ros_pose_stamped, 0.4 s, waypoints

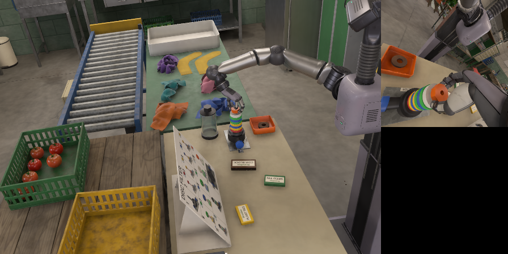R 494 -273 178, 0 0 -100, -77 64 0, 35, tips 13 15 104, 20 63 105, 5 63 105, -8 33 55. Base. Camera 750 1170 1093, -2 -83 -56, -99 10 -10
pose: {position: {x: 0.4937, y: -0.2731, z: 0.1777}, orientation: {x: -0.424, y: 0.905, z: 0.000, w: 0.001}}
gripper: {position: 0.0355}
thumb: {thumb_x: 0.0131, thumb_y: 0.0150, thumb_z: 0.1045}
index: {index_x: 0.0198, index_y: 0.0632, index_z: 0.1053}
middle: {middle_x: 0.0050, middle_y: 0.0628, middle_z: 0.1046}
ring: {ring_x: -0.0082, ring_y: 0.0335, ring_z: 0.0552}
base: {forward: 0.0000, left: 0.0000, turn_left: 0.000}

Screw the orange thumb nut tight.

pose: {position: {x: 0.4933, y: -0.2736, z: 0.1772}, orientation: {x: 0.004, y: 1.000, z: -0.003, w: -0.001}}
gripper: {position: 0.0168}
thumb: {thumb_x: 0.0147, thumb_y: 0.0385, thumb_z: 0.0981}
index: {index_x: 0.0188, index_y: 0.0506, index_z: 0.1023}
middle: {middle_x: 0.0051, middle_y: 0.0520, middle_z: 0.1014}
ring: {ring_x: -0.0082, ring_y: 0.0338, ring_z: 0.0512}
base: {forward: 0.0001, left: -0.0001, turn_left: 0.000}
